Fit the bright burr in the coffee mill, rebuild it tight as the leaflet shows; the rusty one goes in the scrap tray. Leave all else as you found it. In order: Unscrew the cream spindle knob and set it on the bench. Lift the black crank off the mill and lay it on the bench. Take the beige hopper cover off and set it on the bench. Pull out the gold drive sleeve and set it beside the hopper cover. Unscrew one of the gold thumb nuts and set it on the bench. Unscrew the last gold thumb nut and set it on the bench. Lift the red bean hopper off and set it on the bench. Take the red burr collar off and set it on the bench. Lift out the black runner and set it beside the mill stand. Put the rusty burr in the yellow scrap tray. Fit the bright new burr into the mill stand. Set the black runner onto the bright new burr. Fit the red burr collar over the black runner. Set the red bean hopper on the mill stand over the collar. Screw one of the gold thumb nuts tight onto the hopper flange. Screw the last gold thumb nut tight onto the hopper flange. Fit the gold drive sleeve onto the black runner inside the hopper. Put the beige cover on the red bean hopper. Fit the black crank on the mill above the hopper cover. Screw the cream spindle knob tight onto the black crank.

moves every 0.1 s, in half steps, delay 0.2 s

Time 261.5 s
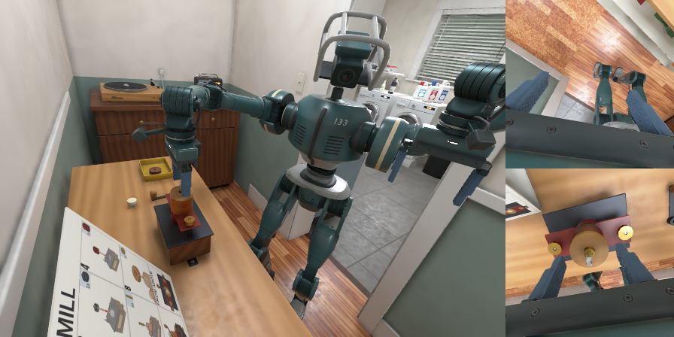C528 R465586377500600499448501585071e466546452 L596560355500600501418500557110e665514384

R469472575
R463514591
R463552591
R467574586501500498500
R469588583
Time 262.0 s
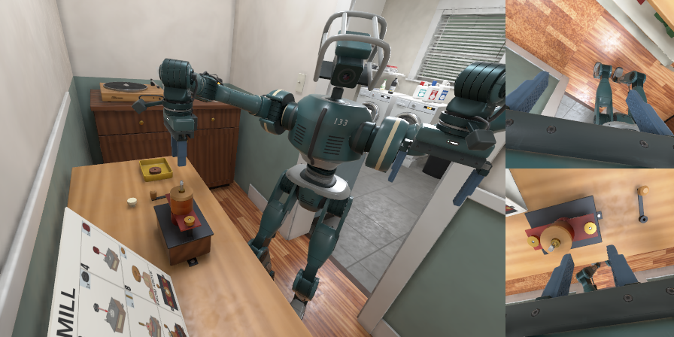C528 R458579394500600499448501585043e460542465 L596560355500600501418499557110e665514384

R469596583
R469600583
R470598581503500499500
R471592577
R473584569
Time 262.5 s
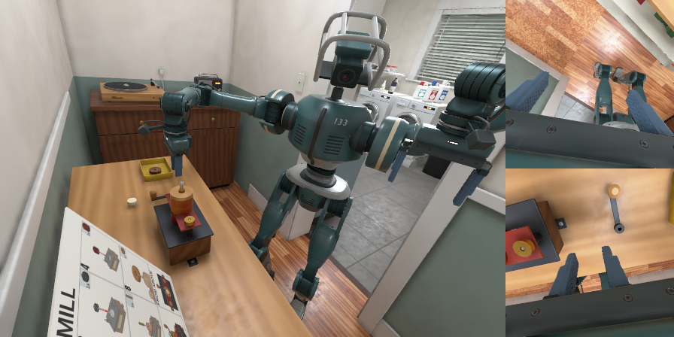C528 R449603416500600499448501585035e452554489 L596560355500600501418499557110e665514384

R480562552
R487540534
R494520516
hold
R500500500
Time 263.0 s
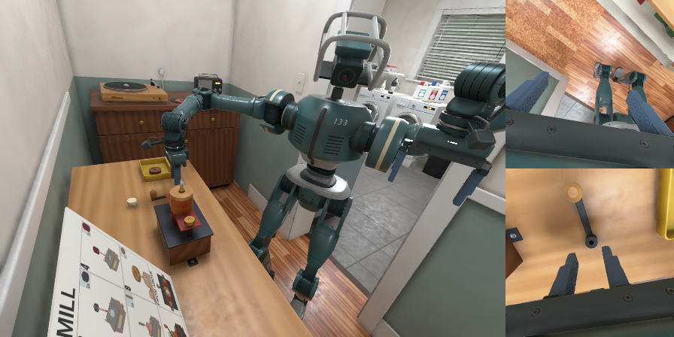C528 R444620430500600500448500586035e452561504 L596560355500600501418499557110e665514384

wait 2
R500510500500498500500
R500526500500496500500e498502496
R500546500500492500500e499504494
R498556499500490500500
R500552500500492500500
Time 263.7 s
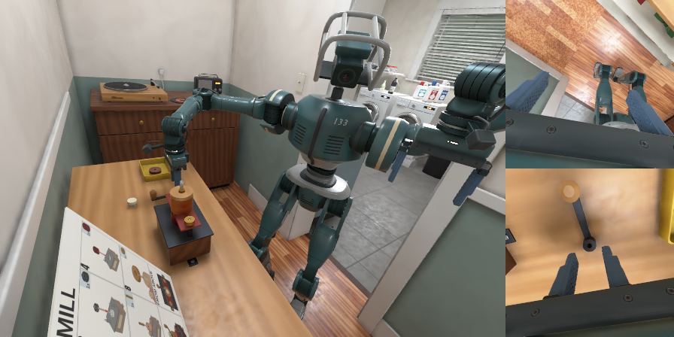C528 R444624430500600500446500584035e452561505 L596560355500600500418500557110e665514384

R500538500500494500465
R500522500
hold
hold
hold
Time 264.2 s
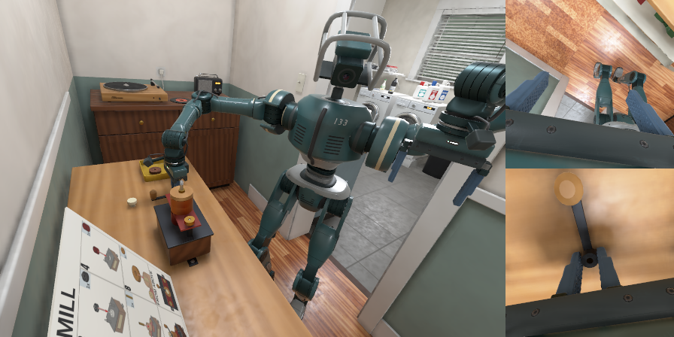C528 R444634430500600500442500581022e452564503 L597560355500600500418500557110e665514384

R500490500
R501474498
R506444484
R513418470499502502500
R523404448
